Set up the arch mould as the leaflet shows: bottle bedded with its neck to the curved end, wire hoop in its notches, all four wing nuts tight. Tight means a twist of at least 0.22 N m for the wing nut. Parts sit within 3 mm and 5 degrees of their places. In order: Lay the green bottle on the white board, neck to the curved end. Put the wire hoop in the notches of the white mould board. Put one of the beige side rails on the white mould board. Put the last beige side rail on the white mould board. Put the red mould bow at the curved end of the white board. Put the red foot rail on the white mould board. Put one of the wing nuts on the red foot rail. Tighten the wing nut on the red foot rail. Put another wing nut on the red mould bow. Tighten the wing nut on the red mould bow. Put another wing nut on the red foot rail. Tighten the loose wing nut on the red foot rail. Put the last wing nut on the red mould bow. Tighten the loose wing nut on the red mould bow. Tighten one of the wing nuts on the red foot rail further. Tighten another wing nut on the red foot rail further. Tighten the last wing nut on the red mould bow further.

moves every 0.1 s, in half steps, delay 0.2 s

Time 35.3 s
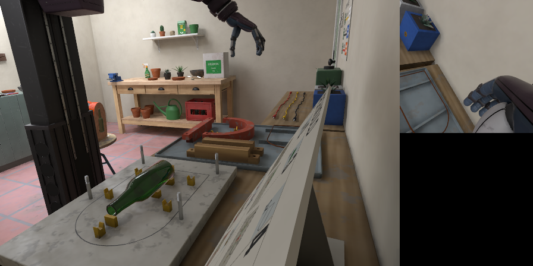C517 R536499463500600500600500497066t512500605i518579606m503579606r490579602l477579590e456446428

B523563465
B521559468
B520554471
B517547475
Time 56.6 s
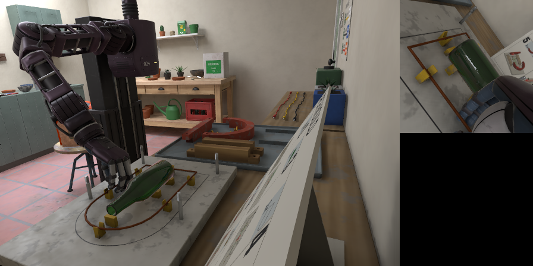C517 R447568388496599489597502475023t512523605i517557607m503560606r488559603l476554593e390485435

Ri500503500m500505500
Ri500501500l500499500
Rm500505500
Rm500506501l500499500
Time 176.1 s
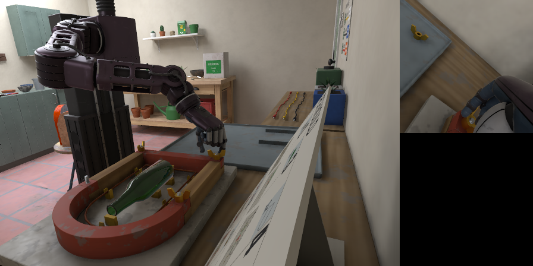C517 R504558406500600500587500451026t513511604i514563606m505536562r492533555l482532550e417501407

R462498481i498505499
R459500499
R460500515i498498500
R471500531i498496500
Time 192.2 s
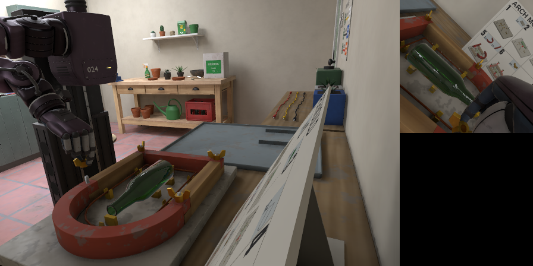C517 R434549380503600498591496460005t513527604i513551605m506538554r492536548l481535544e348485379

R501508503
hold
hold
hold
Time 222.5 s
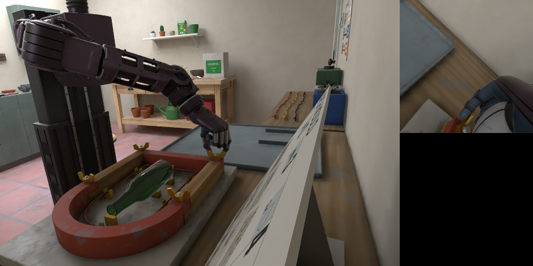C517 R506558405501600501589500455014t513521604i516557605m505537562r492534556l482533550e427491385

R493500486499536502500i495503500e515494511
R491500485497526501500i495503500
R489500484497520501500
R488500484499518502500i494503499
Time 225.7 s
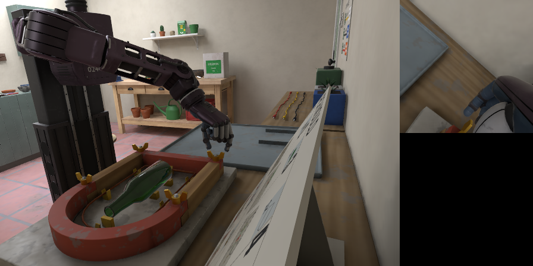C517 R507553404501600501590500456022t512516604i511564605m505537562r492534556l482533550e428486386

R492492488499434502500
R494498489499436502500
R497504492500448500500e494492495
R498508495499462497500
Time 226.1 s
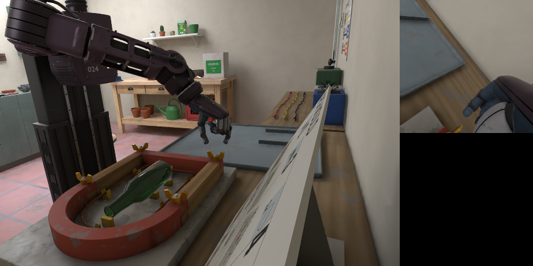C517 R506549402499600500600501496021t512516604i512563605m505537562r492534556l482533550e423481382

R499510497498478499500
R498510499500490500500
hold
hold
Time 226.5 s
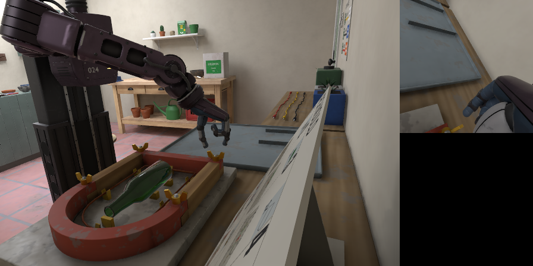C517 R506551400500600500598500518021t512516604i512563605m505537562r492534556l482533550e423482382

hold
R498500504
Rt500501500
R498502504500498500500t501504500i501496500
R500508504498496499500t501516497i502485497m500500498r500500498l500500498
R499516506498494499500t501505499i501495499m500500499r500500499l500501500
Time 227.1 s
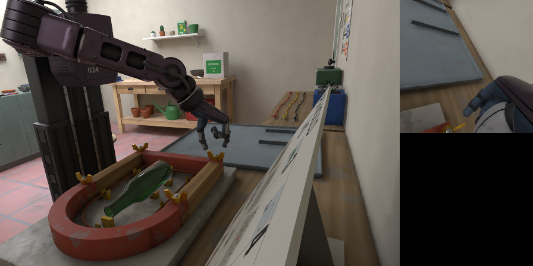C517 R505552400500600500598500519021t512516604i512563605m505537562r492534556l482533550e423482382

R499524506t501517496i502484496m500500498r500500498l500500499
R500526504500496500500t499494502i499505502m500500501r500500501l500500501
R501520503500498500500t499493502
R500514504499512502500t499488502
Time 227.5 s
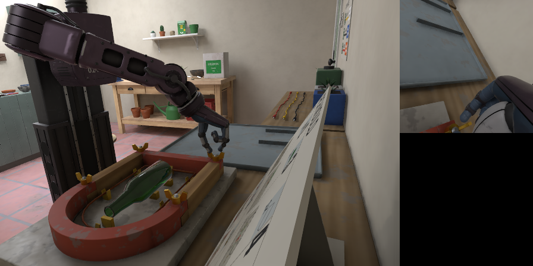C517 R505555401500600500598500522001t513530602i514550603m505537561r492534554l482533549e423485382

R498506504499532502500t500493501
R500500504500542500500t500498500
R500498504501544498500t501500500
R499498502498542499500
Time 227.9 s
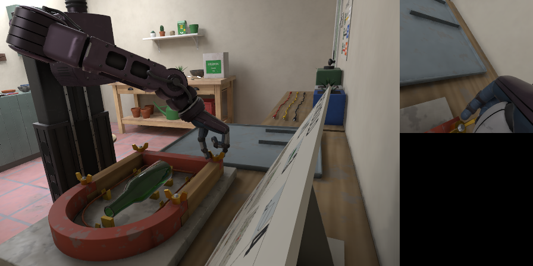C517 R505558401499600500599501510016t512519605i513558605m505537562r492534555l482533550e424485383

R499498502500540500500t501501500
R501498503500538500500t501502500e508506506
R501498503501538498500
R499498502498538499500t504502500
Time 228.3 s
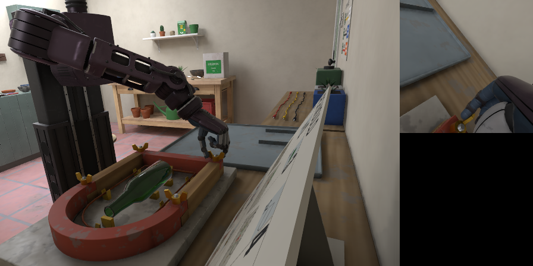C517 R505558401500600500599500483016t510519605i513559606m505537562r492534555l482533550e424487383

R499498502498538499500t506503500
R500498500500538500500t509503500
R500498500500538500500t511504500
R500498500500538500500t512505500i497500499
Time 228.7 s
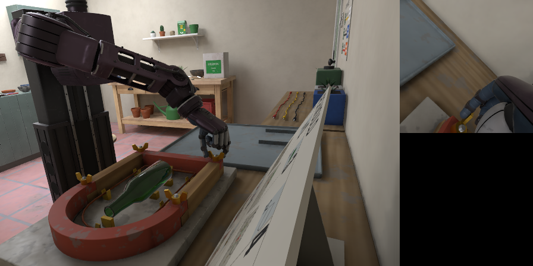C517 R506558401500600500592500460017t505518604i515559606m505537562r492534555l482533550e426488384

R500498500497538501500t514505499e521502516
R498498499499540502500t515506499i496500499
R498498499499540502500t517506499
R497498497497542501500t505509499i497497499
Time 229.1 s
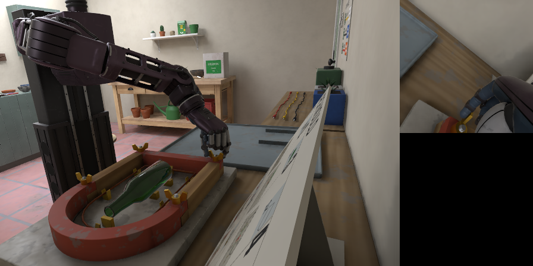C517 R506558402500600500580500440018t505517604i515559605m505537562r492534555l482533550e429490386

R494498495497540501500t497512498i500489498m500500498r500500498l500500498e524496520
R492498494498540499500t495517495i501482494m500500497l501500498e526486520
R490498493500538500500t498515495i501482494r500500497e528480521
R487498494499540502500t497489502i497504500m500500502r500500502l500500501e529480524
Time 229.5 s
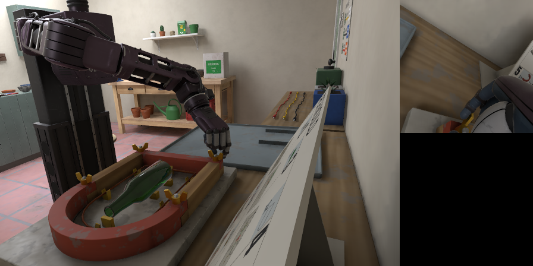C517 R507558402500600500563500422006t516528603i515557605m505537561r492534554l482533549e433491390

R486500496499540502500t497483504i496513503r500500502e528482526
R488502492499532502500t498485504i495517504e521488521
Ri494516503l500500501e508496508
Rt500499500i494517502
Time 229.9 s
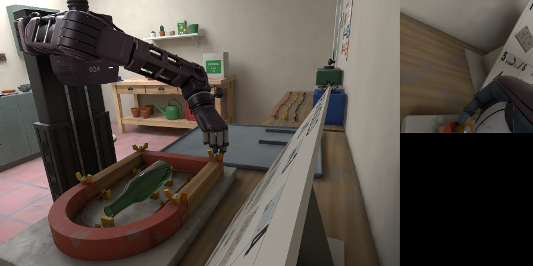C517 R507557403501600500542500409008t513523604i516550603m505537562r492533555l482533549e439487395

R485504485i494518502
Ri494519502
R487504485t500498500i493522501
R494502493i493523500e508490508
R500500500i492523499e515482515
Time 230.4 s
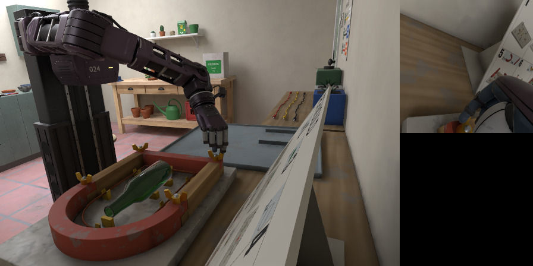C517 R507557404501600500539500408012t513520604i515553605m505537562r492534555l482533550e441486397

R503500499i492523498e513486515
R502496496
R500486491i494519498
R498474490500500500500
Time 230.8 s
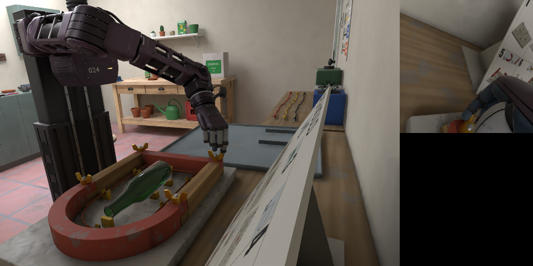C517 R508557405500600500538500408017t513518604i512560606m505537562r492534555l482533550e443484399

R491464481500492500500
R482462468500480500500i495513499
R472472450500458500500i500496500
R466482434499442502500i502485501
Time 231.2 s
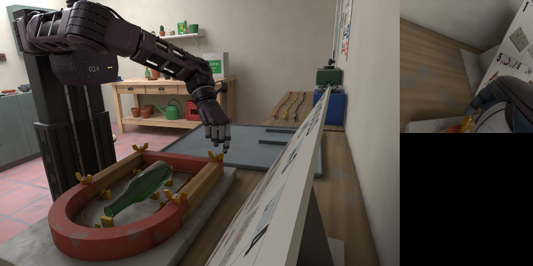C517 R508553404500600500539500408024t512518604i510573605m505537562r492534555l482533550e442481398

R458490422499430502500i503485500
R454494416500424500500i502490500
R453496413502422501500
R454498416502424501500
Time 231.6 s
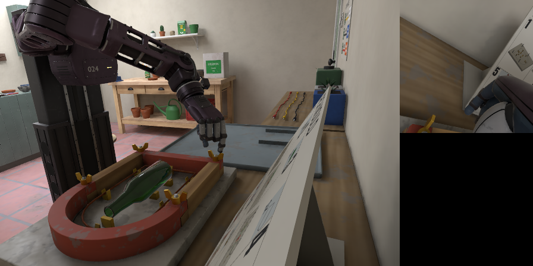C517 R501549389499600500572500431020t513518604i512564605m505537562r492534555l482533550e423477382

R461496426502432501500e437482474
R466494434500442500500e457490483
R471494441498446499500e459520484
R470498440498446499500
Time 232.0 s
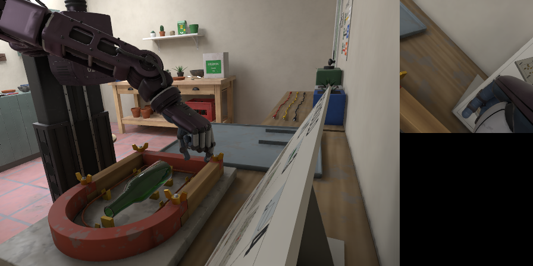C517 R494549375499600501595501468018t513518604i513561605m505537562r492534555l482533550e412475377

R469502438500446500500e461580489
R468506444500450500500
R472512455500456500500
R483512470499468497500
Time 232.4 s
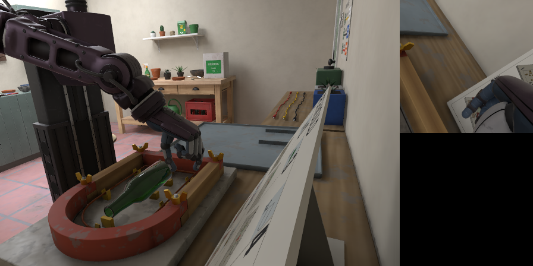C517 R489548363499600500600501502018t513518604i513561605m505537562r492534555l482533550e405482374

R492512488500482500500
R496508498
hold
R499500502498500499500
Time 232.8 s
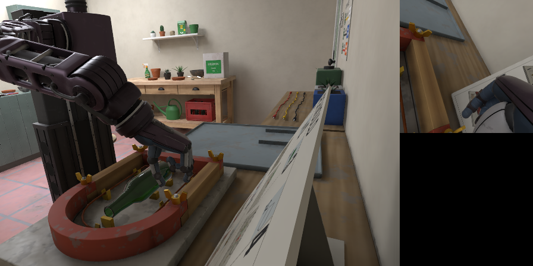C517 R485551356500600500597500524018t513518604i513561605m505537562r492534555l482533550e405490374

hold
hold
R502504501500496500500t500504500i500496500
R502510501500492500500
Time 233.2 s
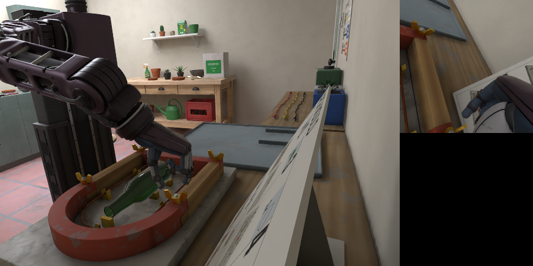C517 R485551356500600500597500525018t513518604i513561605m505537562r492534555l482533550e405491375

R502520501500490500500
R502524501500492500500t501507498i501492498m500500499l500500499
R501524503t500500499i500499500m499500500l501500500
R501518503t501507498i501493498m500500499r500500499l500500499
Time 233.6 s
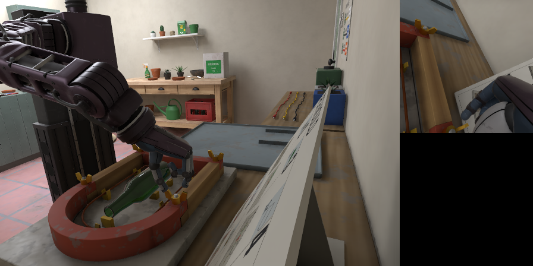C517 R485553355500600500596500529013t513521604i513557605m505537562r492534555l482533550e407493375

Rt501511497i502489497m500500497r500500497l500500498
R499502502t501514497i502487496l501500498
Rt500495502i499506502m500500501r500500501l500500501
Rt500491503i498511503m500500502r500500502
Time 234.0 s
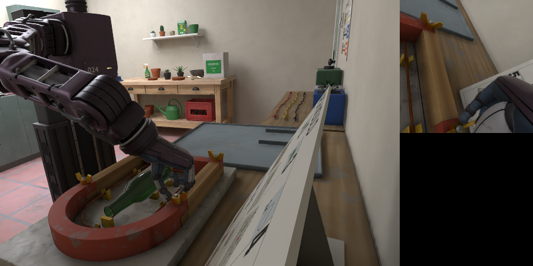C517 R485557355500600500595500531005t513526603i514551604m505537561r492534554l482533549e408495377

Rt499488503i497513503
R499502502500516500500t500489502i499506501m500500501r500500501
R499498502498542499500t500497500i500501500m500500501
R498496504498562499500t500501499i500498499e463460484
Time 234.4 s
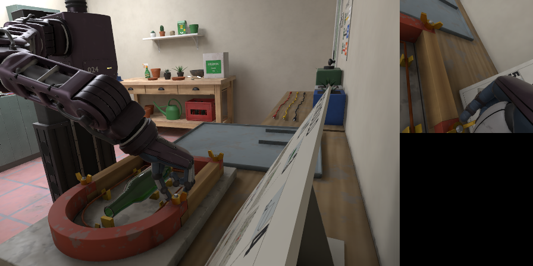C517 R485557355500600500595500531012t512523605i513557606m505537561r492533555l482533550e408496377

R498496505499570497500t500503499
R498498505501570498500
R500498504501566498500
R500498504503562499500t502506499i501493499m500500499
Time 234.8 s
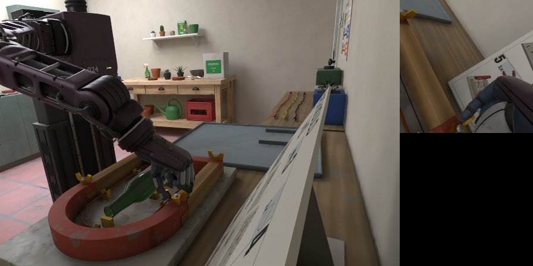C517 R485558355500600499600500497015t511520604i513558605m505537562r492533555l482533550e403489374

R498498504500558500500t503512497i501487497m500500497r500500498l501500498
R499498502500554500500t504516496i502484495e514488504
R500496500500550500500t505515496m500500497r500500497
R500496500501546498500t505509498i501490497m500500497l501500498
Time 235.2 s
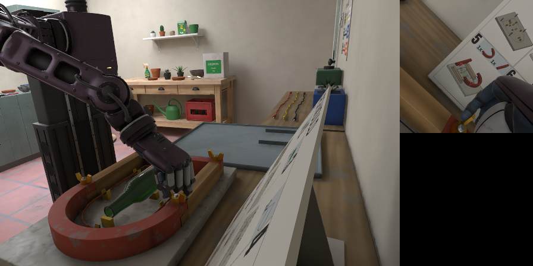C517 R485558356500600500589500454009t509524603i513555605m505537560r492533554l482533549e405482374

R499496502498544499500t505504500i500495499r500500498
R499496502498544499500t506502500i500497499m500500497r500500498l500500498
R499496502500544500500t506501501i499499500r500500498l500500498
R499496502500540500500t506500501i499500500r500501499l500501499
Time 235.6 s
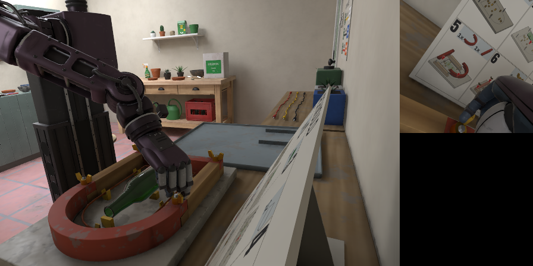C517 R485558355500600500571500430005t507526603i514552605m505537557r492533552l483533547e408483375

R497496503500528500500t506499501i498501500m500500501l500501500
R497498503500520500500t507499501i498502500m500500502r499501501
R497498503500516500500m500500503l500500502
R497498501499516502500t508498501i498502500m500500503r500500502
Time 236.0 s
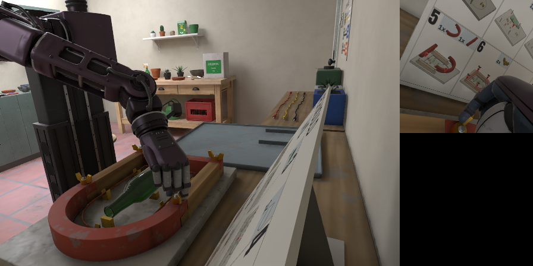C517 R485558355501600500555500416006t505526603i515552605m505537556r492534550l482534545e410484376

R497498501497516501500r500500502l500499502
R497498501497516501500i498503501m500500502r500500502
R497496503500514500500t508498501
R497496503500514500500l500500501
